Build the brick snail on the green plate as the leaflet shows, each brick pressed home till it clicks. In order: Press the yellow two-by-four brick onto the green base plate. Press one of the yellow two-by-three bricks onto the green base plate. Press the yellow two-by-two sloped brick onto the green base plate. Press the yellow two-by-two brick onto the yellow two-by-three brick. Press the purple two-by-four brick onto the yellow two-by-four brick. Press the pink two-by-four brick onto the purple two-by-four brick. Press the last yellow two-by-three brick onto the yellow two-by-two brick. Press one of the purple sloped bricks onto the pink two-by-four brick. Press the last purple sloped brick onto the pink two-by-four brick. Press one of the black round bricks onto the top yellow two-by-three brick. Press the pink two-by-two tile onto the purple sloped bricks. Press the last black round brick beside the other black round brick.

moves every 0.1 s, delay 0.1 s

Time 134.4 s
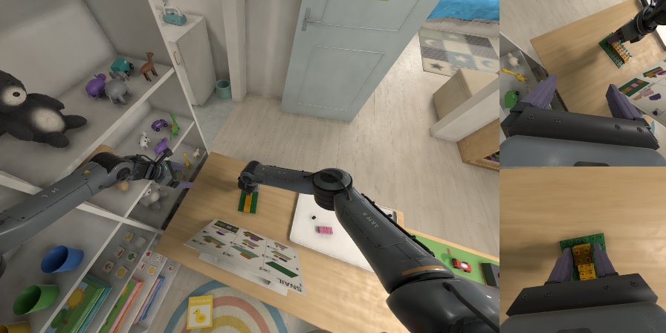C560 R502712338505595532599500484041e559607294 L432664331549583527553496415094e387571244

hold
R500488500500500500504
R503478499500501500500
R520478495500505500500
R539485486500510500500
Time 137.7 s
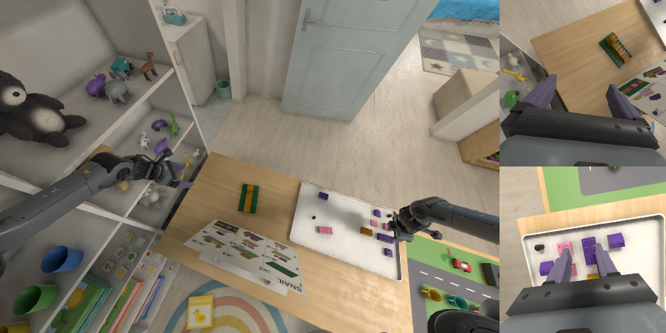C560 R669706278532594489469500405045e649575248 L432664331549583527553496415094e387571244

R500501500
hold
hold
R495507496
R492514493500499500500
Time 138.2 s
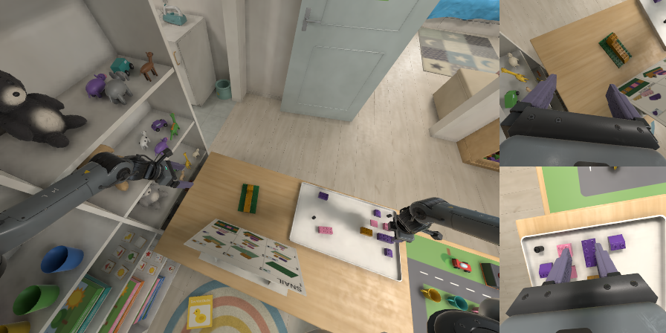C560 R669706278533594489470500405045e648576248 L432664331549583527553496415094e387571244

R492520493
R496521497
R497518499
R499513499
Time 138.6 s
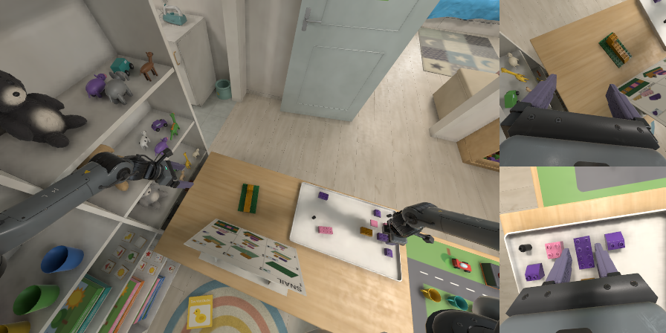C560 R666715275533594489470500404045e647582251 L432664331549583527553496415094e387571244

R500507499
R500502500
hold
hold
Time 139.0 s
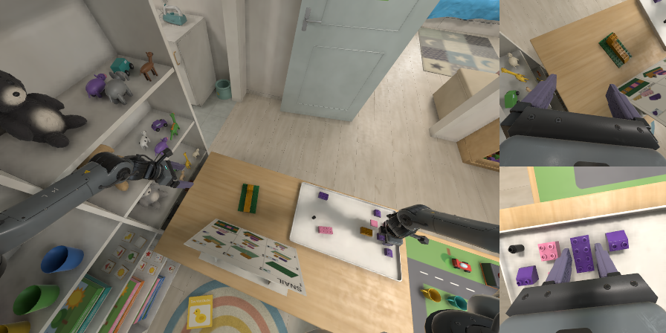C560 R666717275533594490470500404045e646584251 L432664331549583527553496415094e387571244

hold
R500500500501499500460
R500500500500499500460
R500500499500500500460
R499500501500500500460
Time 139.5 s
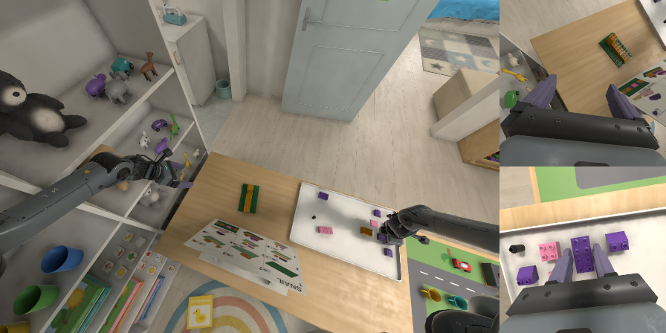C560 R666717275533594490471500404032e646583251 L432664331549583527553496415094e387571244

R500500500500500500500
hold
hold
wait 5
R500489500
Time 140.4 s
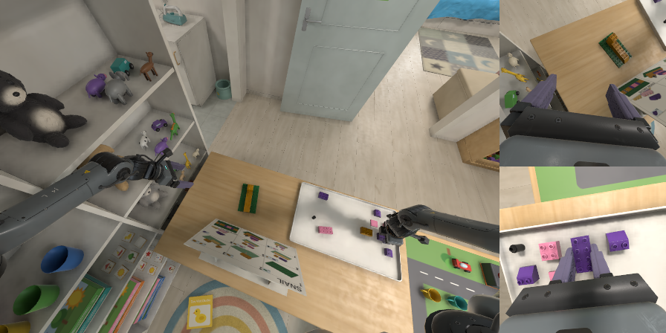C560 R666717275533594490471500404031e646583251 L432664331549583527553496415094e387571244

R498478501
R485475505500496500500
R466479510500491500500
R451485515500488500500
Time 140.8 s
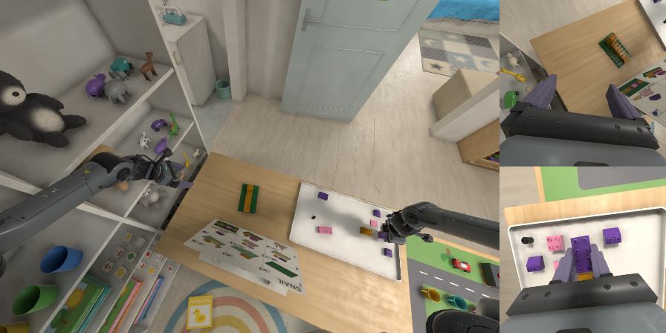C560 R659708277533594493478501403031e648576248 L432664331549583527553496415094e387571244

R444490517499485500500
R441493518499484500500
R441494518500483500500e491512518
R441495518500482500500
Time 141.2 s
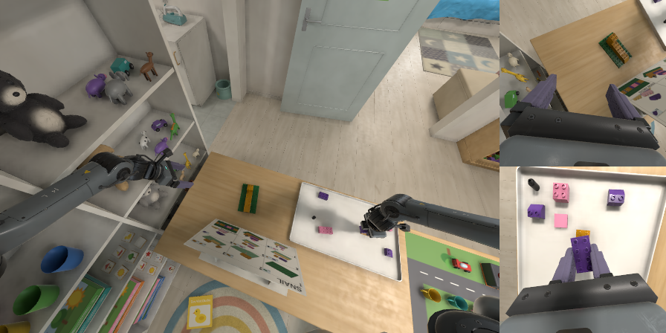C560 R634704284534594500501500400031e646580253 L431664331549583527553496415094e387571244

R441495519500482500500
R440496517500482500500
R440497518500481500500
R440497518500480500500
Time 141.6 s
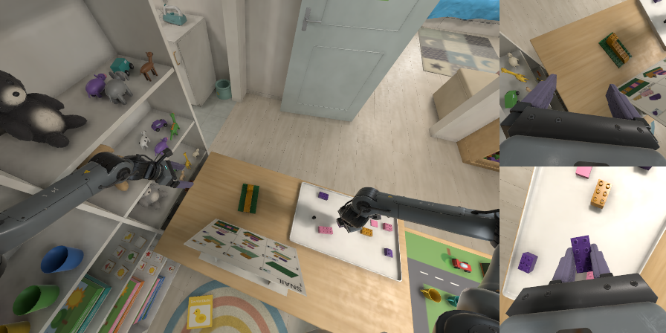C560 R607702292533594510529500404031e638588264 L432664331549583527553496415094e387571244

R440497518500480500500
R440498518500481500500
R440498518500481500500e464517531
R440498518500480500500
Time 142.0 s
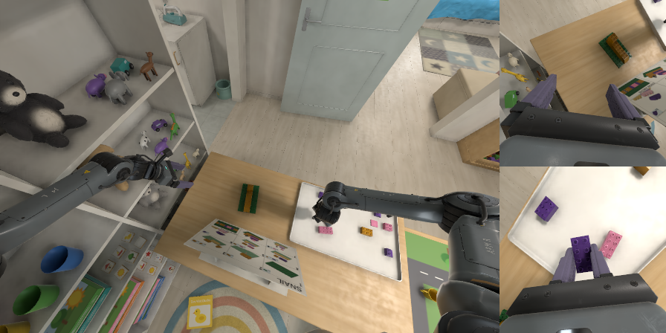C560 R581701300528594519556500417031e625597276 L432664331549583527553496415094e387571245

R440498518500480500500
R440499517500481500500
R439499517500481500500e455507525
R439500517500481500500e453500526
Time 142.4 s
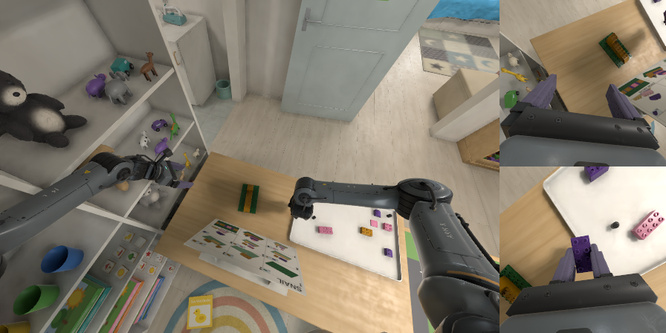C560 R554700307521594526578500438031e606603287 L432664331549583527553496415094e387571245

R440500518500482500500e454500521
R440500517500482500500e455503515
R439501516500483501500e456503512
R440503516500484501500
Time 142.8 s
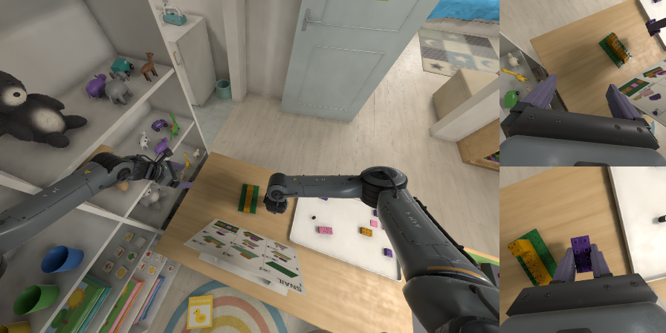C560 R527701315513594531592500461031e585604295 L432665331549583527553496415094e387571245

R442503516501484500500
R448504514501486500500
R456506511500489501500
R470507508500493501500e477506496
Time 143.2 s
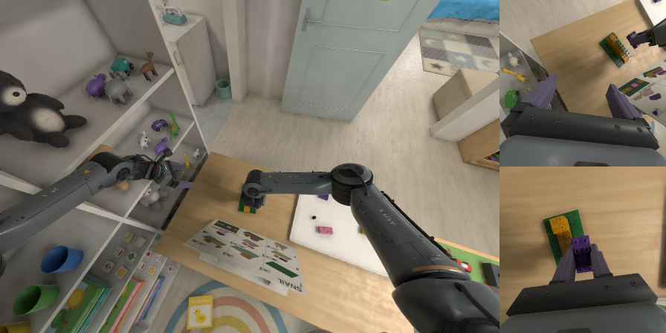C560 R504702321507594533598500481031e567605296 L431664331549583527553496415094e387571244

R482507505
R492506502500499500500
R497503501
hold
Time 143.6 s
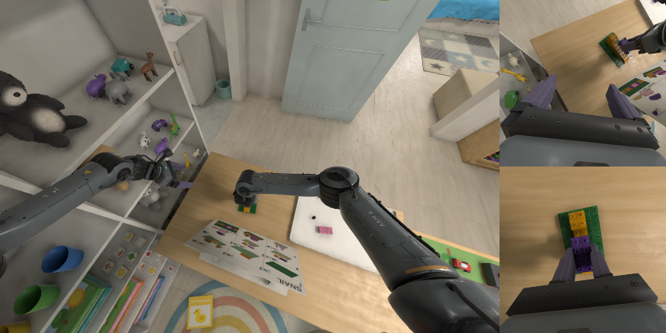C560 R499705322505594534599500484031e562607295 L432665331549583527553496415094e387571245

hold
R500504500
R500508500
R500509500
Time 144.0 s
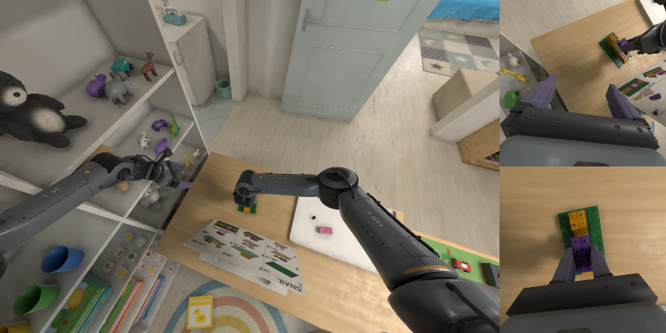C560 R499707322506594534599500484031e562607294 L432665331549583527553496415094e387571245

R500508500
R501507500
R500506500
R500504500
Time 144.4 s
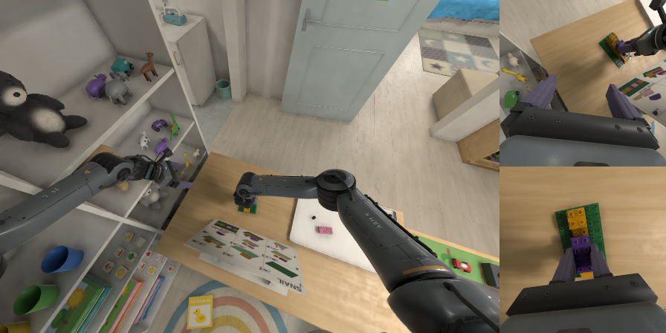C560 R499710322505594534599500484031e561609294 L432665331549583527553496415094e387571245

R500503500
hold
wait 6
R500500499
hold
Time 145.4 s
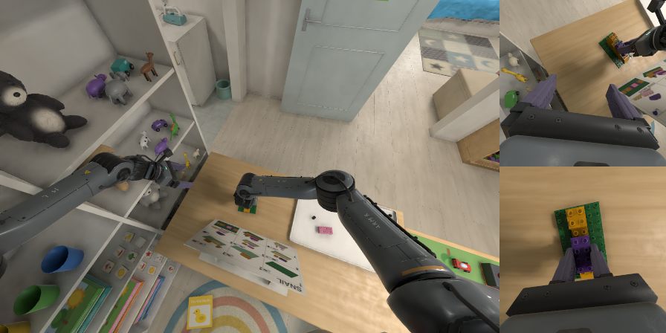C560 R499711322505594534599500484031e561609293 L432665331549583527553496415094e387571245

hold
R500501500
R500503500
R500505500
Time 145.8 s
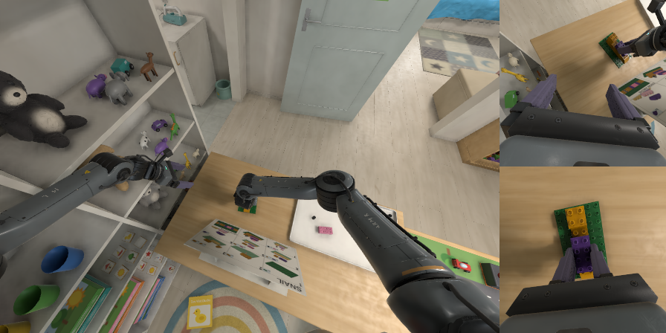C560 R499711322506594534599500484031e561609293 L432665331549583527553496415094e387571245

R500507500
R501509499
R501510499
R501509498
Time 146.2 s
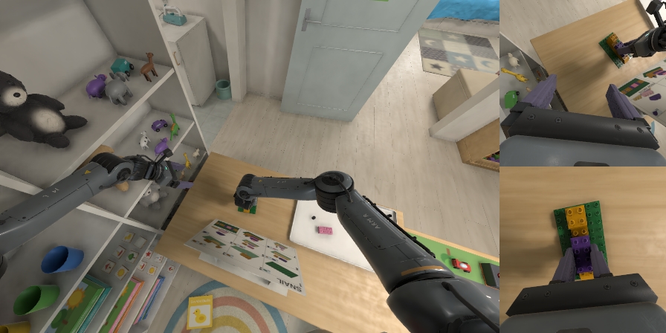C560 R499712322505594534599500484031e561610293 L432665331549583527553497415094e387571244

R501509498
R501510498
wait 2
R500501499
R500501500500500500510
R500501500
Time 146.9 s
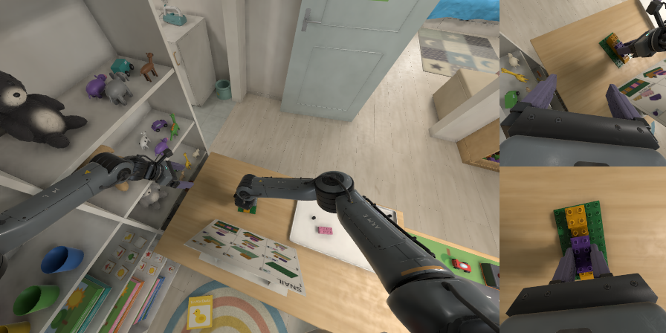C560 R499712322505594534599500484031e561610293 L431665331549583527553496415094e387571244

hold
hold
hold
hold
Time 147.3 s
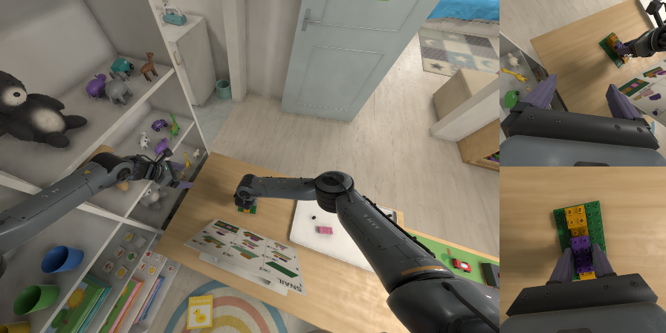C560 R499712322506594534599500484041e561610293 L432664331549583527553496415094e387571244

hold
hold
R500488500
R503478499500501500504
R518477495500507500500
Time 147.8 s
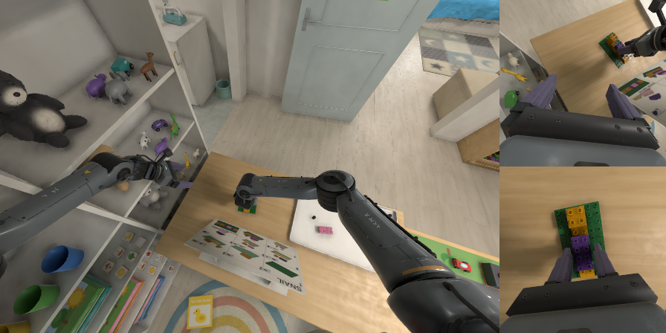C560 R499709322505594534599500484041e561609294 L431664331549583527553496415094e387571245

R535482486499514500500
R549488481499519500500
R556492478499523500500e537496499
R558495477499526500500e532483505
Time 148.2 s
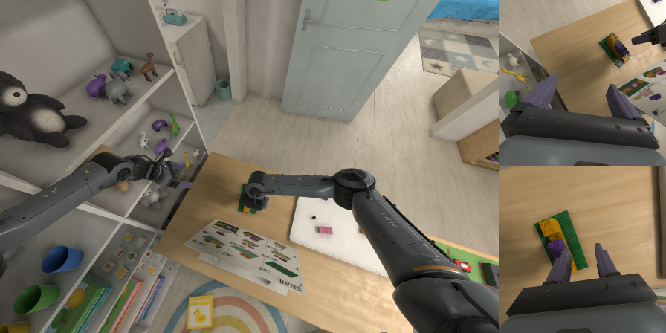C560 R519701315513594531591501458045e577607294 L432664331549583527553496415094e387571245

R559496477499527500500e527474508
R560498477499528500500e526471508
R560499476498529500500e527470506
R559500475498529500500e531477500
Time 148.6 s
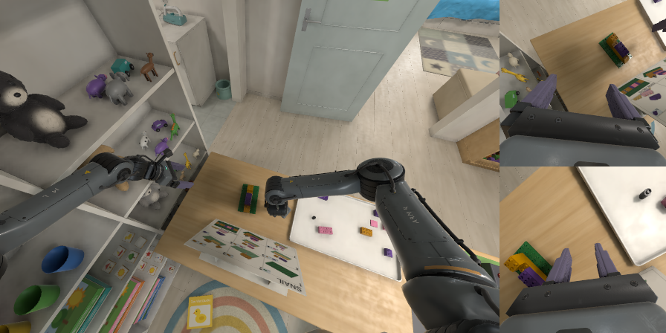C560 R544700305523595522566501425045e590595297 L432665331549583527553496415094e387571245

R559500475499529500500e540487491
R559502475499529501500e546493483
R558503475499528501500
R557504476499526500500
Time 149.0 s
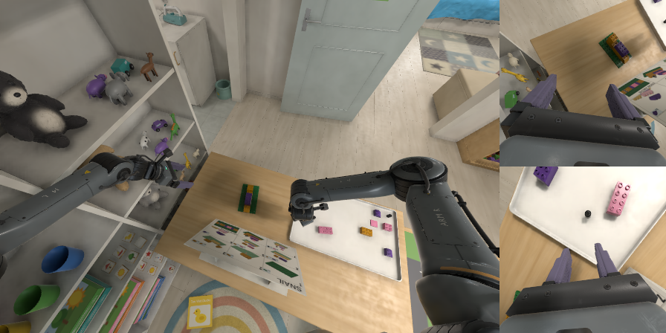C560 R570700294529595509529500404045e609591291 L432665331549583527553496415094e387571244

R554505477499524500500
R548507479500520501500
R540509484500515501500
R527510489500510500500
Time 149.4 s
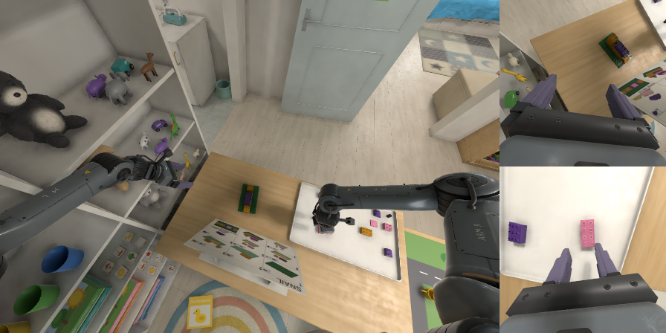C560 R591703285529596499498500400045e626588279 L432665331549583527553496415094e387571245

R515509494500505500500
R506507497
R503504499
R500501500500500500500
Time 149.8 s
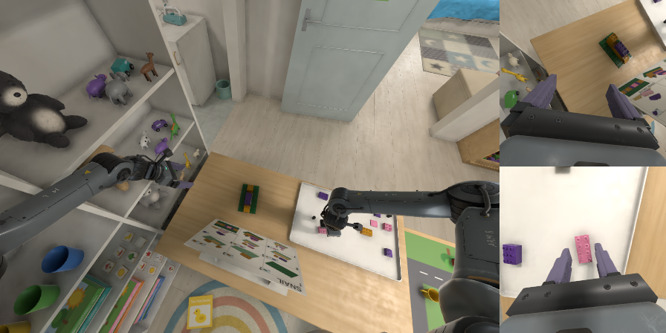C560 R596707284529596498494500400045e628589276 L432665331549583527553496415094e387571245

R500500500
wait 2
R500508500500501500500
R499516500500502500500
R499520500500502500500
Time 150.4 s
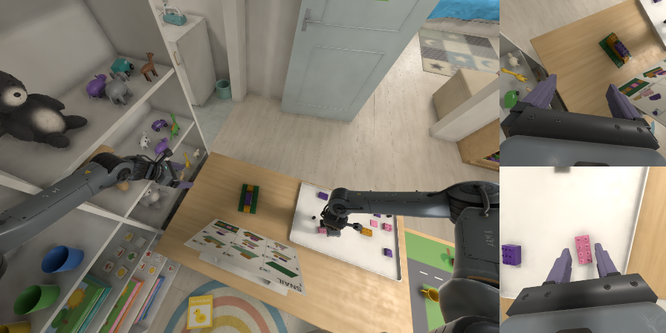C560 R596709284529596498493500400045e627591277 L432665331549583527553496415094e387571245

R500520501
R500517500
R500512500
R500506500
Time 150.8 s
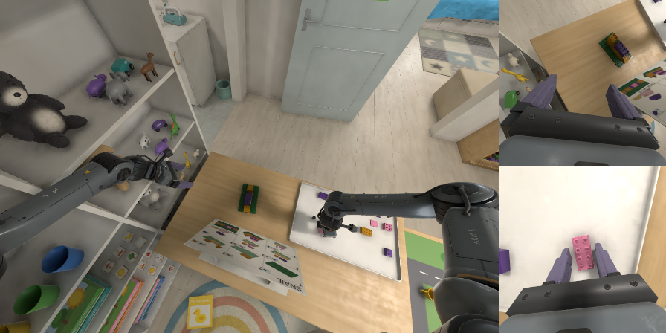C560 R595717284529596497491500400045e624595278 L432665331549583527553496415094e387571245

R500502500
hold
hold
R500500500500500500460
R500500500500500500460
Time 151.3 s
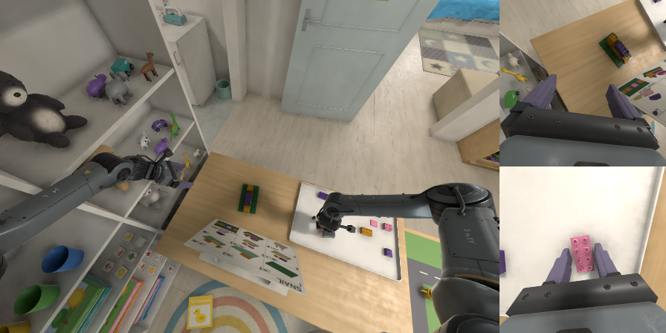C560 R595718284529596497491500400045e624595278 L432665331549583527553496415094e387571245

R500500500500500500460
hold
R500500500500500500465
hold
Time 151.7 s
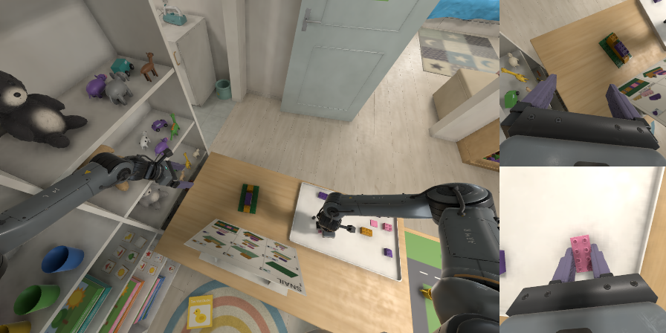C560 R595718284529596497491500400031e624595278 L432665331549583527553496415094e387571245

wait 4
R500488500
R498476501500499500500
R487470507500494500500
R473471512500487500500
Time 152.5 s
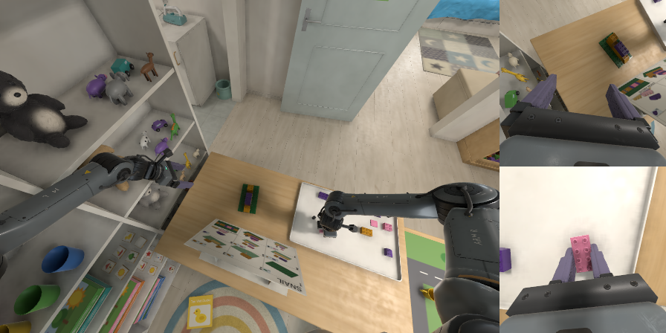C560 R595711284529596498493500400031e626591278 L432665331549583527553496415094e387571245

R457476518500481500500
R448481522500477499500e463502530
R443486524500474499500e455503532
R442489524500473500500e454502528
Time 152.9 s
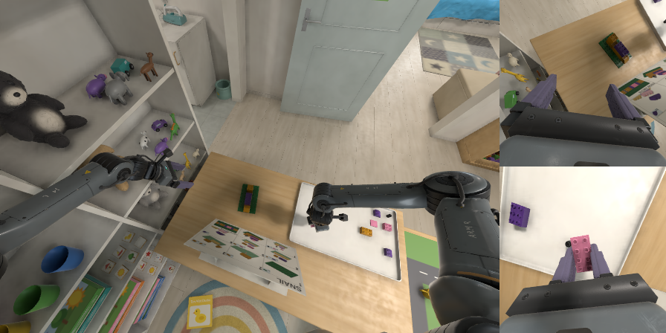C560 R575701292528596507523500403031e612591289 L431665331549583527553496415094e387571245

R442491523500472500500
R442493524500472500500
R441495524500472500500
R441495524500472500500
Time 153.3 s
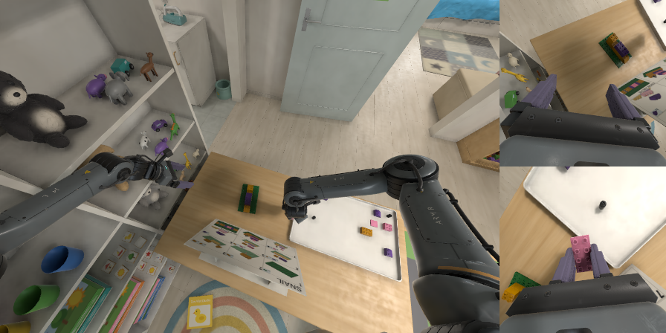C560 R549697303523596518562500421031e592592298 L432665331549583527553496415094e387571245

R441496523500472500500e457497511
R441498523500472501500e458494509
R441499524500474501500
R443501523500476500500
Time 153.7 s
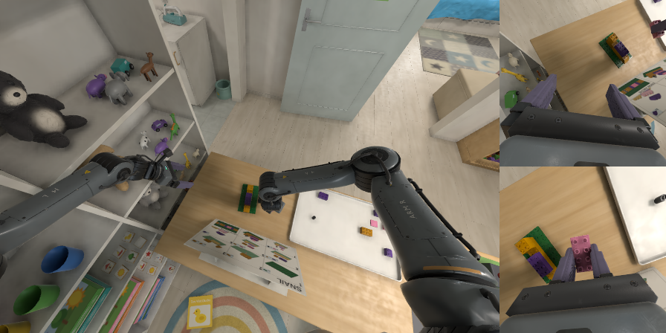C560 R523696313514596525589499454031e573590302 L431665331549583527553496415094e387571245

R448504520501479500500
R457506516501483501500
R472508510500489501500
R484509506500495500500
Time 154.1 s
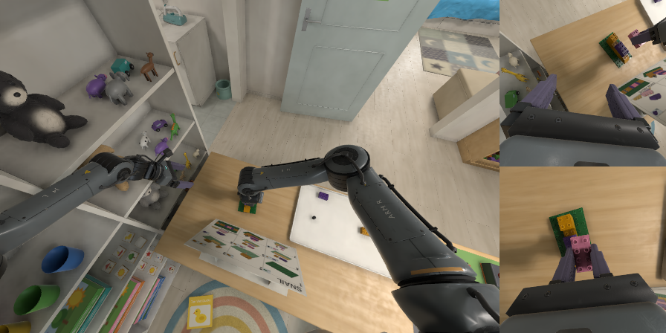C560 R502698321506596529598500481031e559591301 L431665331549583527553496415094e387571245

R493507503500498500500
R497504501
hold
hold
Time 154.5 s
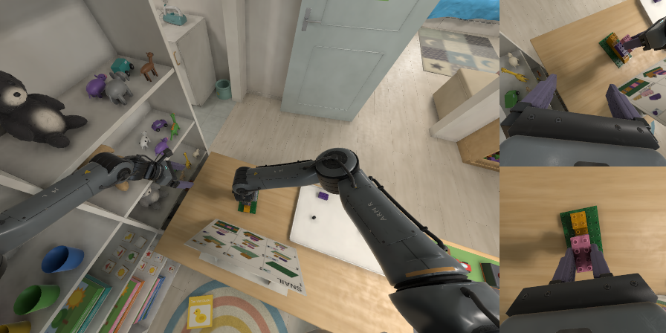C560 R499701322505596529599500484031e557593300 L432664331549583527553496415094e387571245

hold
R501503500
R501507500
R500509499
R500509499
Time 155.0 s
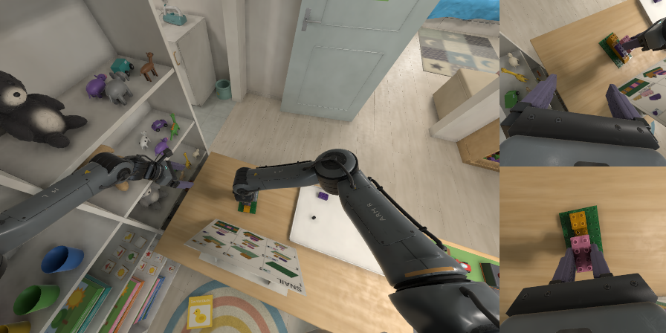C560 R499703322505596529599500484031e557594300 L432665331549583527553496415094e387571245

R500508500
R500506501
R500503500
R500502500
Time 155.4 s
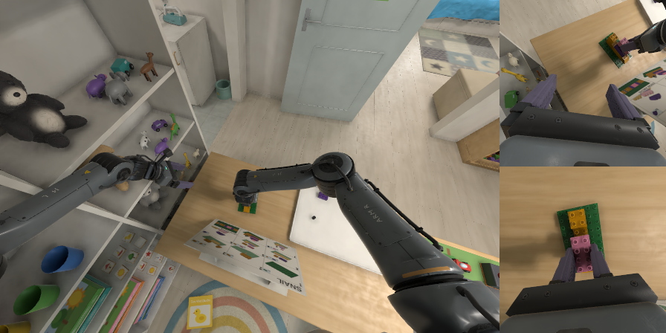C560 R499706322505596529599500484031e556596299 L431665331549583527553496415094e387571245

hold
hold
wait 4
R500500499
hold
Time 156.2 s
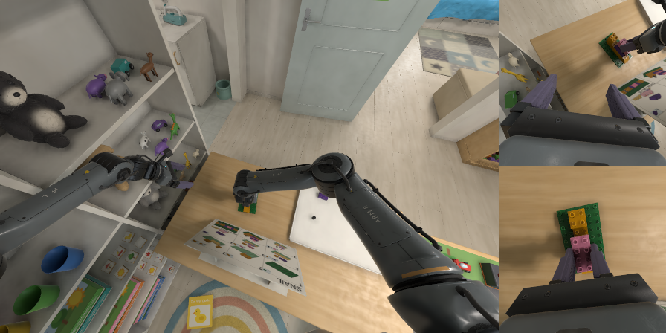C560 R499706322505596529599500484031e556596299 L432665331549583527553496415094e387571245

R500501500
hold
R500501500
R500503500
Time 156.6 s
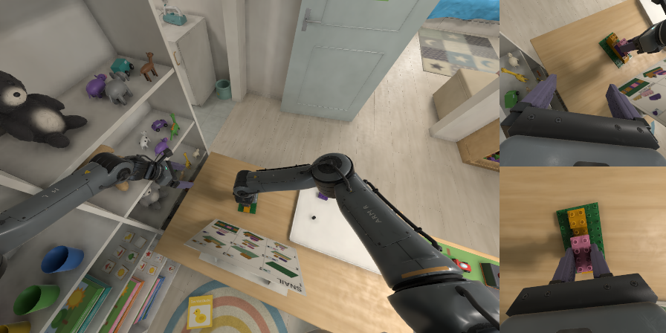C560 R499706322505596529599500484031e556596299 L432665331549583527553496415094e387571245

R500505500
R501506499
R501508499
R501509499
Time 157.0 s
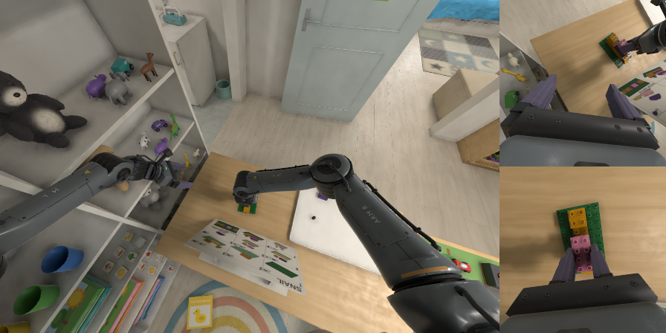C560 R499707322505596529599500484031e556597298 L432665332549583527553497415094e387571244

R501509498
R501510498
hold
R501508498
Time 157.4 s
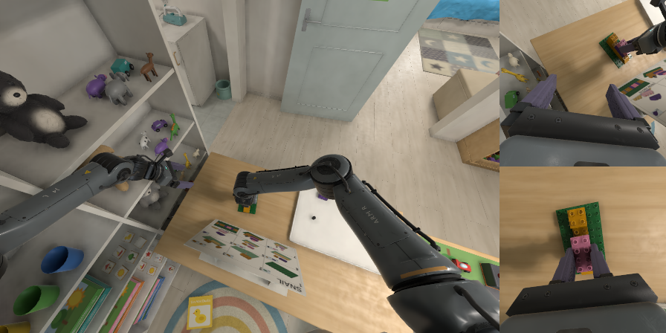C560 R499708322505595529599500484031e555597298 L432665332549583527553497415094e387571244

hold
hold
R500500499
R500500499499500500510
R500501500
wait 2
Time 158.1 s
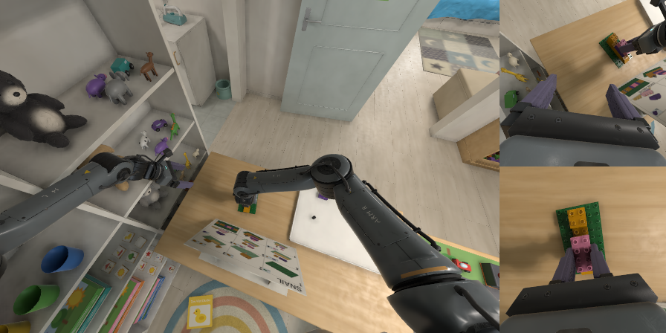C560 R499707322505596529599500484031e556597298 L432664331549583527553496415094e387571245

hold
hold
hold
hold
R500488501500500500504
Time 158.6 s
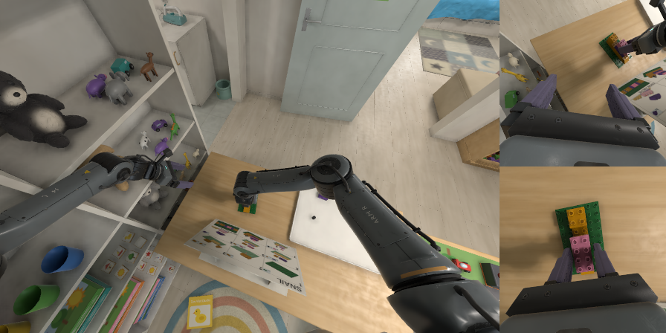C560 R499708322505596529599500484041e556597298 L432664331549583527553496415094e387571245

R504477500500501500500
R521477496501506500500
R540485489500512500500
R555491485500516500500
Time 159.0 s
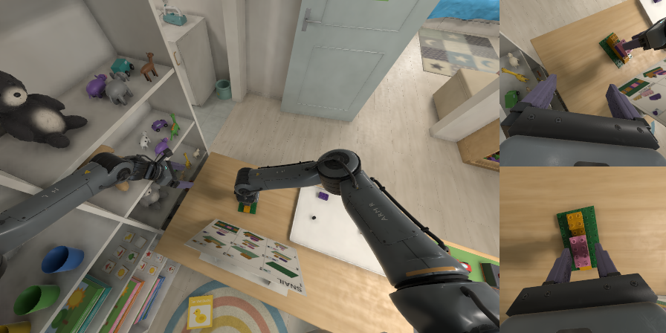C560 R505700320506595529598500478045e565593301 L431664331549583527553497415094e387571244

R561494485500518500500e547495500
R562497484500520500500e546495497
R562498484500521499500
R562499483500522499500
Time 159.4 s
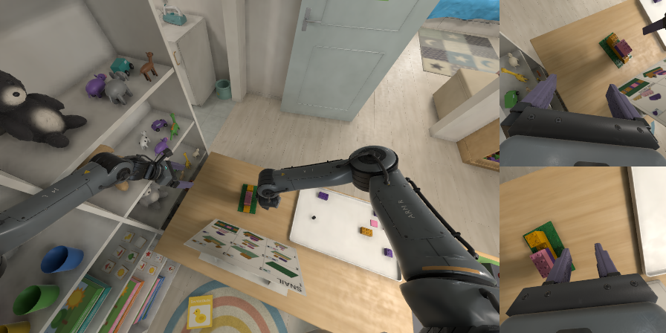C560 R531697314514596526587501451045e586590300 L432664331549583527553496415094e387571244

R562499483500522499500
R562500483500522499500
R562500483500523499500
R562501483500524499500e545491479
